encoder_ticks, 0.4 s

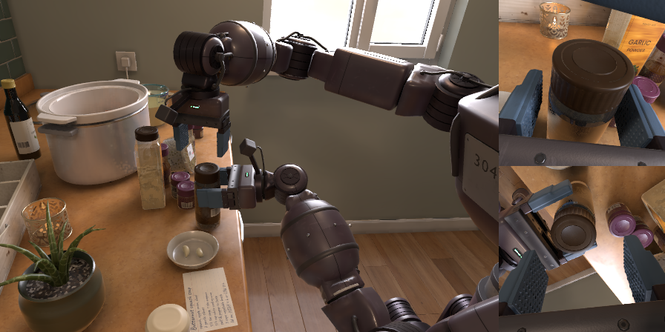R joints 102 60 -65 90 -83 98 165, 695 -182 192, -1 0 -100, 93 -36 -1, 74. L joints 63 -1 -45 89 142 69 60, 688 -178 95, 98 -14 -10, -14 -99 0, 70. Torso joints 176. Camera 673 437 484, -10 -87 -48, -99 10 4
3204,2731,1305,3075,1102,3167,3925,74,2760,2032,1535,3060,3659,2837,2735,70,176

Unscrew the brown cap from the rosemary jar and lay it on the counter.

3192,2733,1302,3091,1096,3155,3941,74,2752,2039,1519,3036,3609,2796,2782,70,177
